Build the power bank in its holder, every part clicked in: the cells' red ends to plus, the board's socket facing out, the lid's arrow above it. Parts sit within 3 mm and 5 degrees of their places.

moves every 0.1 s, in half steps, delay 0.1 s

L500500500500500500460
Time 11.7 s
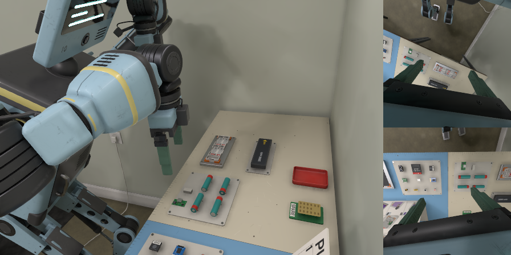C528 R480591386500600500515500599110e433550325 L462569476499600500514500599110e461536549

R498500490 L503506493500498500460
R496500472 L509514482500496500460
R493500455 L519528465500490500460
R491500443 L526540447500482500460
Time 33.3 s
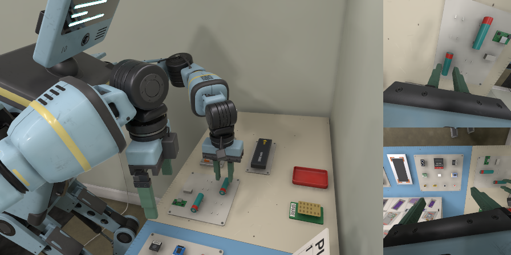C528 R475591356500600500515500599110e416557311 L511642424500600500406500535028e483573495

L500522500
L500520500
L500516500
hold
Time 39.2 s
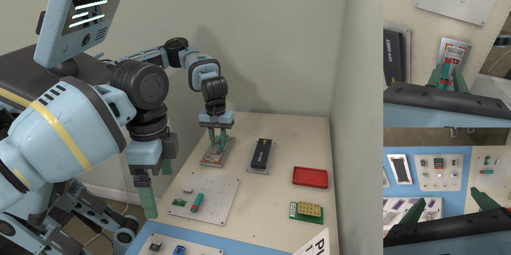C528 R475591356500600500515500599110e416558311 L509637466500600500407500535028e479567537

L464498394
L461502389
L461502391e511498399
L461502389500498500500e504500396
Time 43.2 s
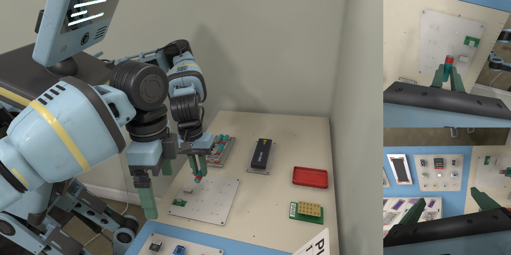C528 R475591356500600500515500599110e415557311 L494634427512599495408513536017e483563501

L532498617492500475500e487484629
L530498617490500475500e477492629
L529498611491500479500e470502622
L528498607493500481500e463508613
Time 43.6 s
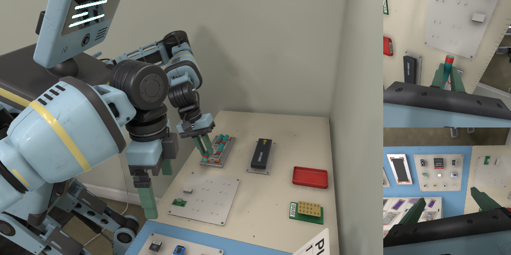C528 R475591356500600500515500599110e415557311 L501634452530595488412532534017e480559529

L523506596496500484500e460512599
L518514578496500488500e464518580
L514522552499500492500e476516552
L508532529
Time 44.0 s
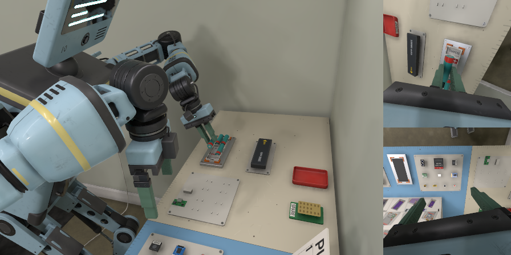C528 R475591356500600500515500599110e415557311 L505635471540590484416543533017e472562551

L503526508
L500514502
hold
hold
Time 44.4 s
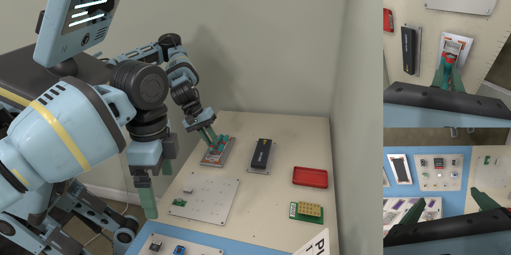C528 R475591356500600500515500599110e415557311 L506640473541590485416543533017e471565553

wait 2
L500506498
L500514498
L500518498
L502518500e504520499
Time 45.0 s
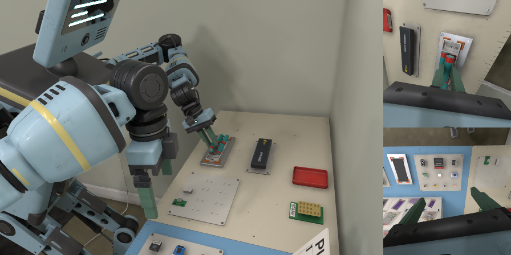C528 R475591356500600500515500599110e415557311 L506641473540590485416543533017e471566553

L502516500e501524504
L500514500e501524504
L500508500
hold
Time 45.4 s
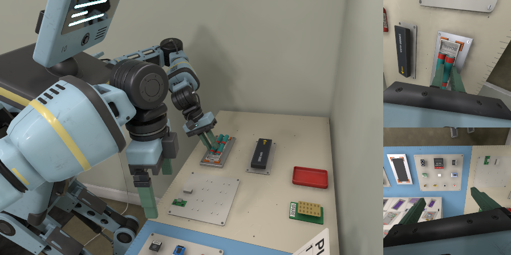C528 R475591356500600500515500599110e415557311 L506645473540590485416543533017e472570553

hold
L500500500500500500511
hold
hold
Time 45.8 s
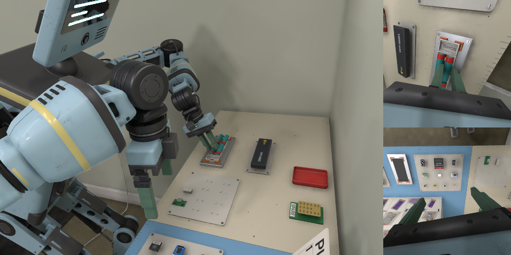C528 R475591356500600500515500599110e415557311 L506645473541590485416543533027e472571553

hold
L500500500501500504500
L496490503507500521500
L491480505516500540500
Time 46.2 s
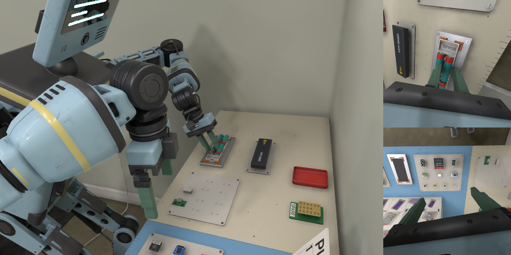C528 R475591356500600500515500599110e415557311 L506645473538592486415540533028e472571553

L483482507520500554500
L477492508521500556500
L483506505514500536500
L492518501
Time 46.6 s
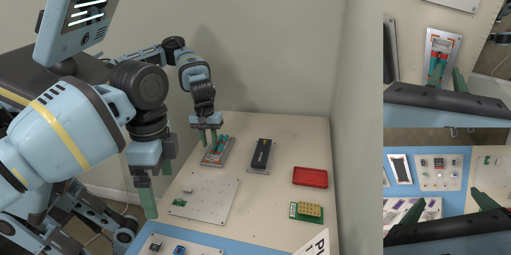C528 R475591356500600500515500599110e415557311 L502642475502600499407502536028e475567546

L498522500500500502500e505504491
L498528500
hold
L498528500
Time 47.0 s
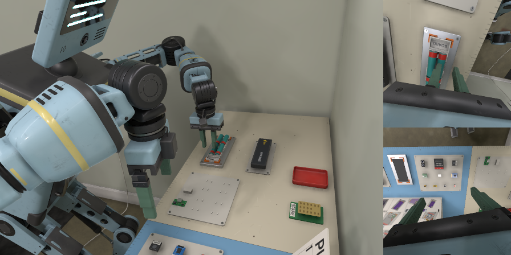C528 R474591356500600500515500599110e415557312 L502643475502600500407502536028e476567544

hold
hold
L498506500
L495486493
L484472464
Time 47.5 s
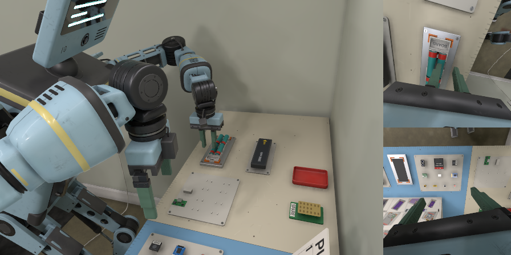C528 R475591356500600500515500599110e415557311 L502643475500600500407500536028e476567544

L471464432
L460478411e523484428
L458494399e524486415
L455502394e522492404
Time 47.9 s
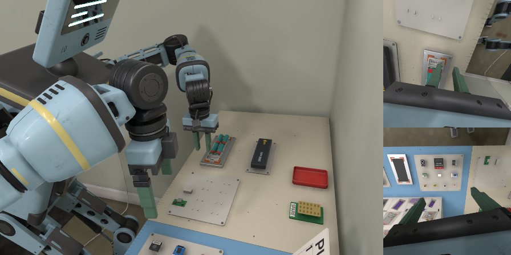C528 R475591356500600500515500599110e415557311 L495637459500600500407500536028e479564535

L453500394
L455498394
L455500394
L458502399e497502401
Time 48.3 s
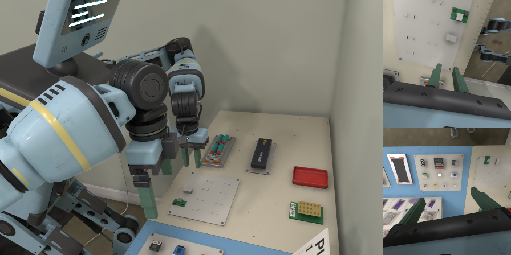C528 R475591356500600500515500599110e415557312 L486637436500600500407500536028e483563513

L461502407e492502406
L468508424e491508425
L475516439e491512441
L484524464
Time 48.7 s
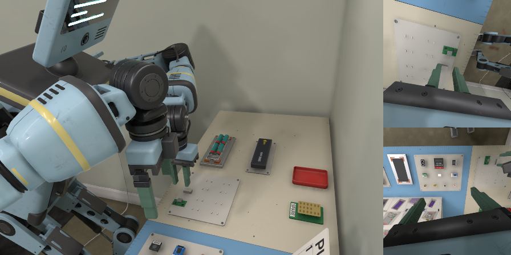C528 R475591356500600500515500599110e415557311 L478639417500600500407500536028e482564493

L494526485
L499518496
hold
hold
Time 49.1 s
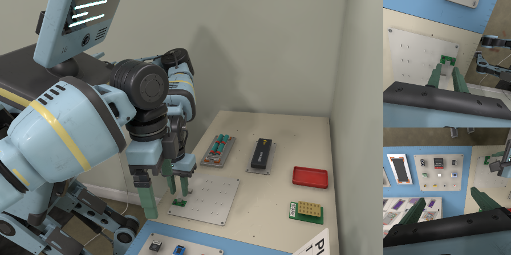C528 R475591356500600500515500599110e415557311 L477643414500600500407500536028e481567488

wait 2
L500508500500500502500
L500518500
L500522500
L500520500
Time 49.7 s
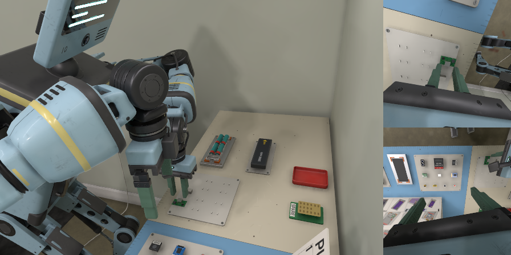C528 R475591356500600500515500599110e415557312 L477645414499600500407499536028e481569488

L500518502
L500514502
hold
hold
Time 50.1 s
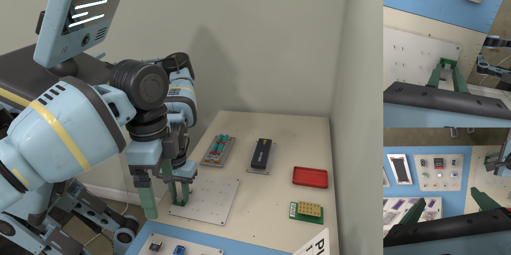C528 R475591356500600500515500599110e415557312 L477649414499600500407499536028e481571487

hold
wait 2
L500500500500500500472
hold
hold
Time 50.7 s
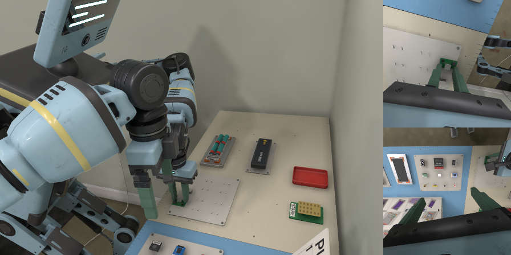C528 R475591356500600500515500599110e415557312 L477649414499600500407499536020e481571487

hold
hold
hold
L500488500500502500500
L502464502500506500500
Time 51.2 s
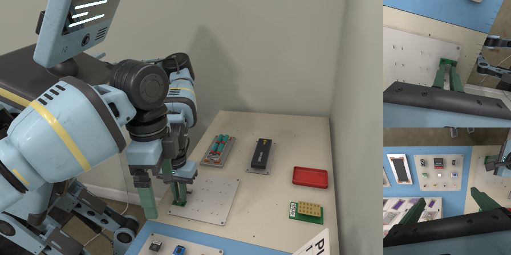C528 R475591356500600500515500599110e415557312 L477649414499600500407499536013e481571487

L505446509502524500500
L511440519502552500500e501466522
L517448530502572500500e503472532
L522460539504582499500e505484536
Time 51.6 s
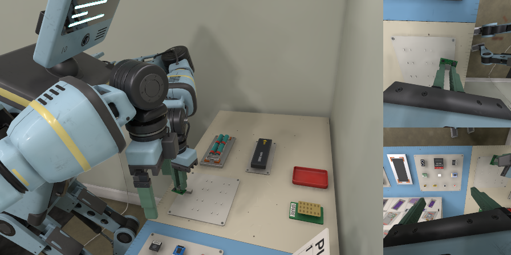C528 R475591356500600500515500599110e415557311 L479637417500600501420499560013e481566490

L527476542504586497500e506492538
L527488542504588497500e506498540
L525496543504588497500e505498544
L524496541504588497500
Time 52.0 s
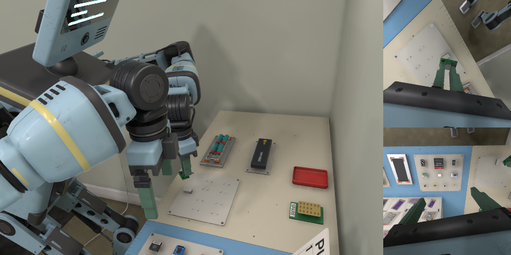C528 R475591356500600500515500599110e415557311 L484633426502600503472498596013e483564499

L524498541501586496500
L524500539501588496500
L524502539501588496500e501502546
L524500537501586496500e499500547
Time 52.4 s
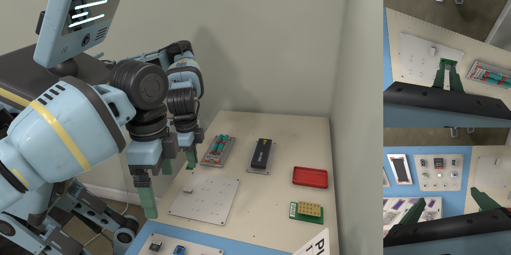C528 R475591356500600500515500599110e415557311 L489632435506600501536497593013e484565509

L526498537499586496500e499504549
L524502539500588498500e498508551
L524500541499588496500e494508554
L525500543499588496500e492508556
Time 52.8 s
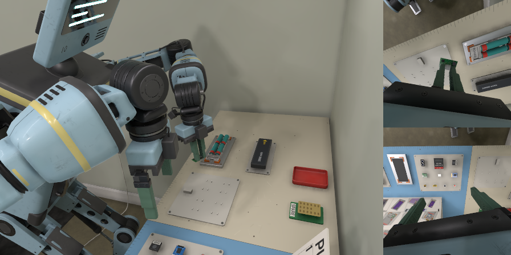C528 R475591356500600500515500599110e415557311 L494632443507600496585496552013e483565519

L527498542499586496500
L527500544498582498500
L527506544498574498500
L525514543498566498500
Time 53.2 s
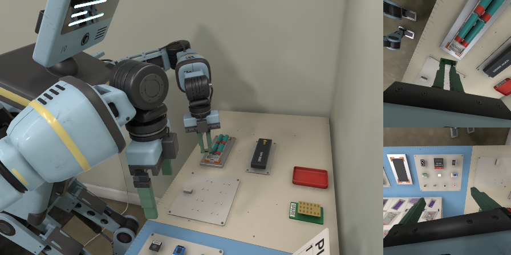C528 R475591356500600500515500599110e415557311 L500632453504599490600495493013e481568531

L517524532498546498500e492512528
L511532519500522498500e496512515
L505528507
L502514502500502500500
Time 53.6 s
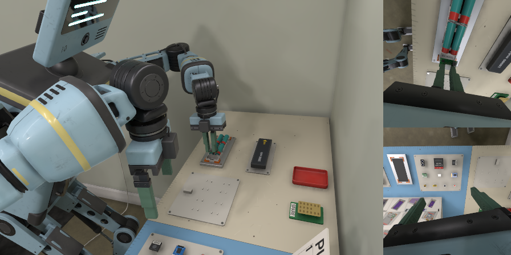C528 R475591356500600500515500599110e415557311 L503638459502599489594494466013e480572538

hold
hold
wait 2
L500510500502500502500
L500522500
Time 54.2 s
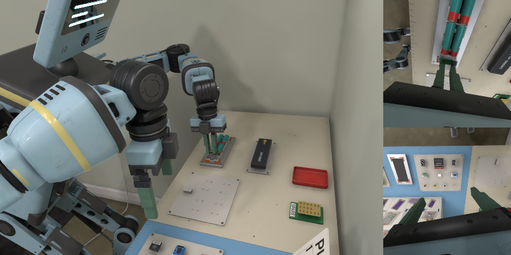C528 R475591356500600500515500599110e415557311 L503639459502599488593494465013e480573538

L500522498
L500516498
L500512500
L500508502
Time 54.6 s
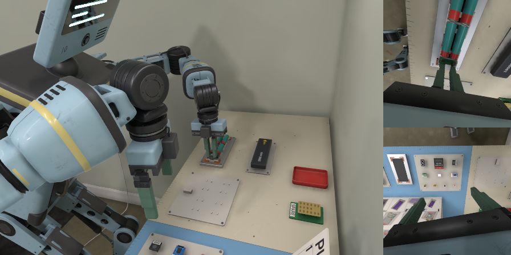C528 R475591356500600500515500599110e415557311 L503643458501599489594495465013e480575537

L499504504
L497502507502500500500
L497502505508500501500
L500502500512502502500
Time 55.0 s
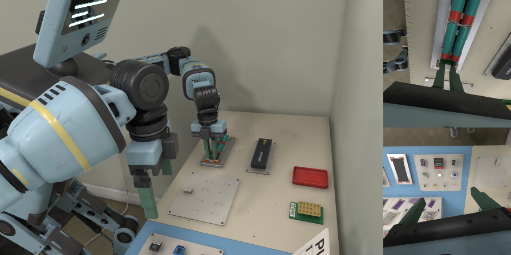C528 R475591356500600500515500599110e415557311 L503644459502599490593495465013e480575537

L500504500517500504500
L500506500514500502500
L500506498510500500500
L502506498
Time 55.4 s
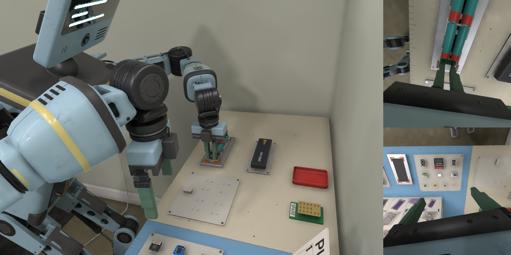C528 R475591356500600500515500599110e415557311 L503645459500600500593500464013e482574532

hold
hold
L500512500
L500520500
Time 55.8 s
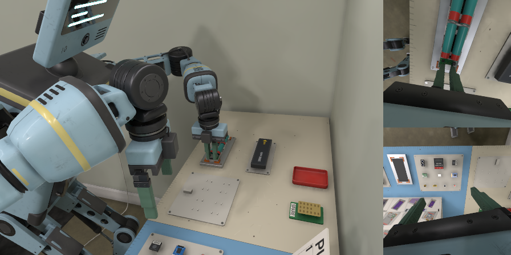C528 R475591356500600500515500599110e415557312 L503645459500600502593501464013e482574530

L500524500
L500528500
L500528500
L500524500
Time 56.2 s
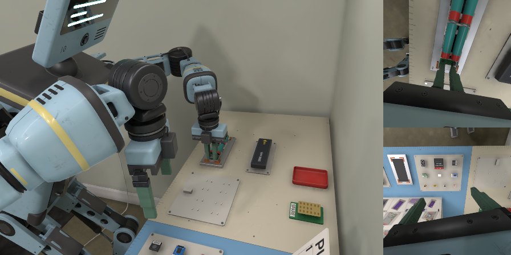C528 R475591356500600500515500599110e415557311 L503645459500600502593500464013e482575530

L500514500e500500500
L500504500
L500502500
hold
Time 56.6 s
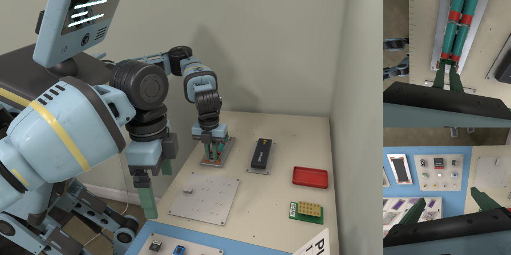C528 R475591356500600500515500599110e415557311 L503645459500600502593501464013e482574530

hold
L500502500500500500540
L500502500500500502540
L500500500500500502540
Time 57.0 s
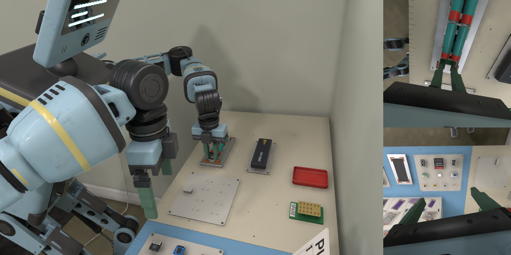C528 R475591356500600500515500599110e415557311 L503645459500600502593501464027e482574530

L500500498500500500530
hold
L500500500
L500486500
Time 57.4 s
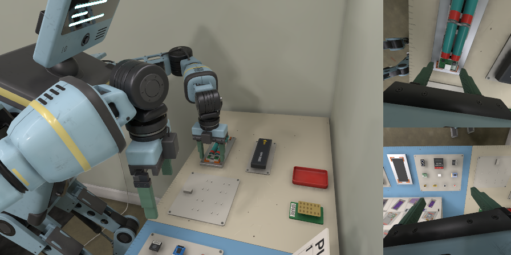C528 R475591356500600500515500599110e415557311 L503645459500600502593501464064e482574530

L502462502
L525450504
L565456512
L598474517498500500500e504492483
